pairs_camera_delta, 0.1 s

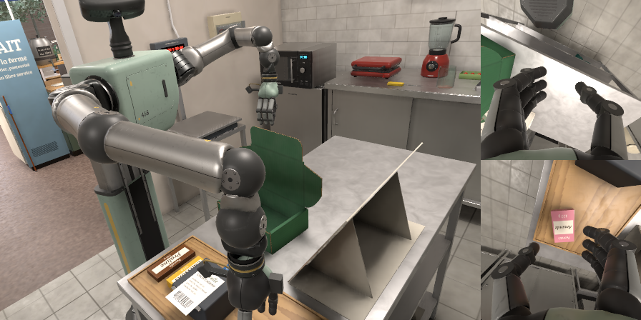R 27 304 592, 11 90 43, 30 -44 84, 71, tips 0 -45 145, 23 43 147, 0 43 146, -23 43 147. L 116 -162 1278, 3 95 31, 43 -29 86, 46, tips 0 33 145, 23 -31 146, 0 -31 147, -23 -31 146. Base. Camera 1516, -11 -89 -44

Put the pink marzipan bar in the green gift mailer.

R: position x=+1 y=+6 z=+4 grip=+1 index index_x=+0 index_y=+1 index_z=+0 middle middle_x=+0 middle_y=+0 middle_z=+0 ring ring_x=+0 ring_y=+1 ring_z=+0 | L: position x=+0 y=+0 z=+0 thumb thumb_x=+0 thumb_y=+0 thumb_z=+0 index index_x=+0 index_y=+1 index_z=+0 middle middle_x=+0 middle_y=-1 middle_z=+0 ring ring_x=+0 ring_y=+0 ring_z=+0 | base forward=+0 left=+0 turn_left=+0.0
